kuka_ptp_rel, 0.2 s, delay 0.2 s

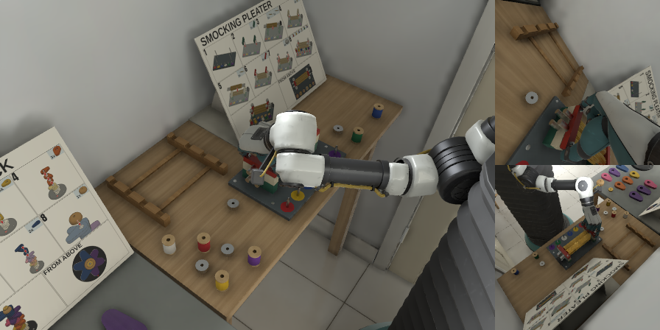R joints 15 1 82 -36 -78 33, 471 -348 79, -22 -28 -93, 78 -62 -1, 60, tips 15 -4 125, 15 96 126, 6 45 62, -10 43 56, -22 42 51. Torso joints 408. Base. Camera 538 357 789, -4 -70 -71, -100 2 3

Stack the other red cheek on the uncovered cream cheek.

GRIP(46.6)
SET_thumb({thumb_x -1.0, thumb_y -16.0, thumb_z -1.0})
SET_index({index_x -1.0, index_y 16.2, index_z -2.0})
